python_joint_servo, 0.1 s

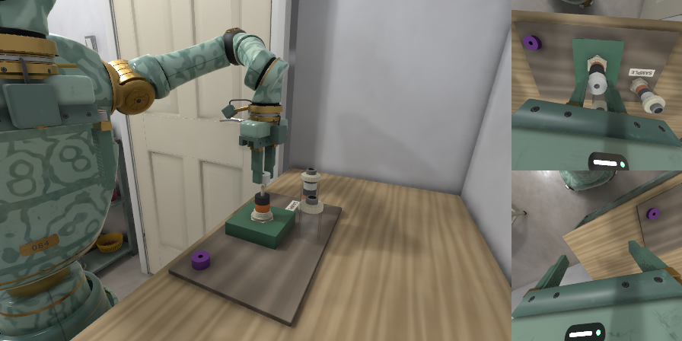R joints 128 15 -99 105 -96 99 -124, 412 -10 221, 0 0 -100, 0 100 0, 110. L joints -20 116 25 120 131 -86 67, 417 362 144, 0 0 -100, -5 100 0, 32. Torso joints 262. Base. Camera 748 -65 339, -60 73 -32, 77 64 2
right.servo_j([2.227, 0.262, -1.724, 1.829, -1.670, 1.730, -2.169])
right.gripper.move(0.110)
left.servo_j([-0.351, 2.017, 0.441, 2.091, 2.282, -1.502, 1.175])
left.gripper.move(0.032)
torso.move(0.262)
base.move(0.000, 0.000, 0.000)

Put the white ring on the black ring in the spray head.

left.servo_j([-0.366, 2.018, 0.442, 2.090, 2.268, -1.488, 1.172])
left.gripper.move(0.023)
